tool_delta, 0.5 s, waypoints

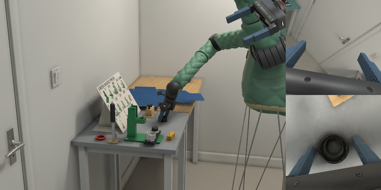R 117 821 2311, -29 94 15, 48 0 88, 80. L 274 137 1144, -91 40 -5, -22 -41 89, 110. Base. Camera 842, 0 28 96, 100 1 0

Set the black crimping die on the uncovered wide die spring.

R500500499501500499467 L500500499500500500500 B500500500
